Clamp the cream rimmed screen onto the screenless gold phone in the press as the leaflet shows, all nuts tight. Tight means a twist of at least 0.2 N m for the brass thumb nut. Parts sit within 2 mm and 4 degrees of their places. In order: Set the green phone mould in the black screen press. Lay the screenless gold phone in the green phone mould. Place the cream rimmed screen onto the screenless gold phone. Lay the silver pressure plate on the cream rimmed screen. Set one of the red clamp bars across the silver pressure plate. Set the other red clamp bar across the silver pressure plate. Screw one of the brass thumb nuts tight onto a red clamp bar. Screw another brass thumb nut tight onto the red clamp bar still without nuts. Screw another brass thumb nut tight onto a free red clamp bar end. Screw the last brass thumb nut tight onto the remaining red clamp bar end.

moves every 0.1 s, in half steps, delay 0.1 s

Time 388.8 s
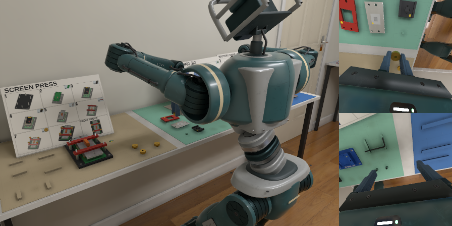C522 R603609605500600500582500557110e665560563 L506615528500600500550500413024e460540476

L403494453499464502500
L402494450499464502500
L404494451500466500500e474504407
L404494451500466500500
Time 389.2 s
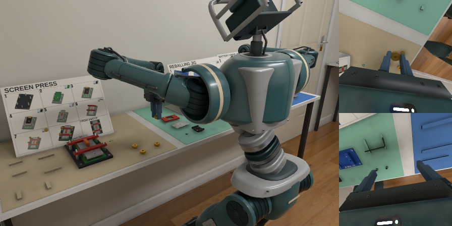C522 R603609605500600500582500557110e665560563 L485614517500600500571500430024e451541456

L404494451499464502500
L401494452497464501500
L401496452497464501500
L405494452499466502500
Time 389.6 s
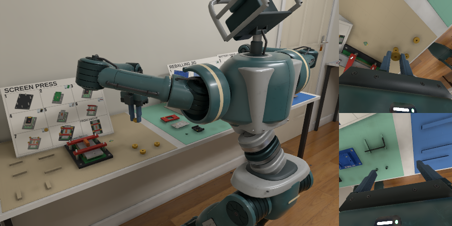C522 R603609605500600500582500557110e665560563 L463613506501600500588499452024e448544436

L405494452501466503500e504510437
L403496453500466500500
L412496457500468500500
L425502462499472502500
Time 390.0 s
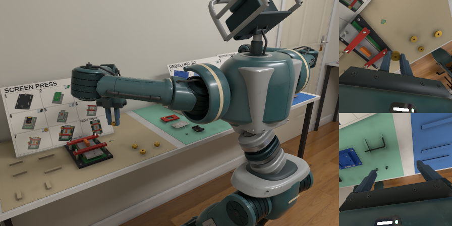C522 R603609605500600500582500557110e665560563 L442612495501600500597499477024e448548423

L448510475499482502500
L477522489499492502500
L494528499
L502526501500500500500
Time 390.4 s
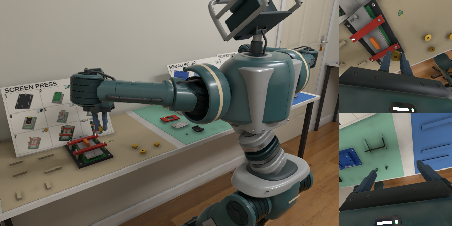C522 R603609605500600500582500557110e665560563 L433616490500600500599500488024e449551418

L502520501
L500512500
L500506500
hold
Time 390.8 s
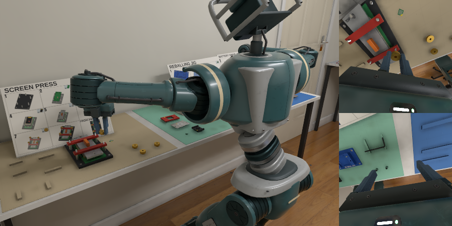C522 R603609605500600500582500557110e665560563 L433619491500600500599500488024e448552419

hold
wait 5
L501510498
L499520497502500501500
L499526497
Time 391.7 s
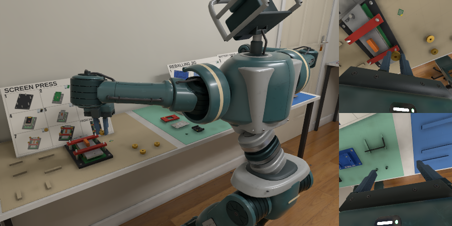C522 R603609605500600500582500557110e665560563 L433620491500600500599500488024e448552419

L501526498
L501522498
L501516498
L500512500
